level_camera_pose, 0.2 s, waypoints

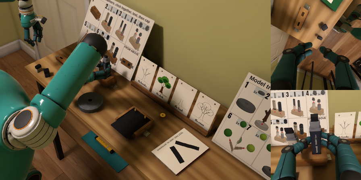R -128 882 1101, 72 16 68, 68 0 -73, 20, tips 0 -19 144, 12 19 146, -12 19 146. L -455 816 1205, 1 100 0, -29 1 -96, 19, tips 0 19 146, 12 -17 147, -12 -17 146. Base. Camera 980, 0 68 73, 100 -1 0
R468720525572516568568500427020t500500500i500500500m500500500 L386704551501600500471501404019t500500500i500500500m500500500 B500500500

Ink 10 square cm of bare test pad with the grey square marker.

R468722525572516568568500427006t500527487i500476489m500474488
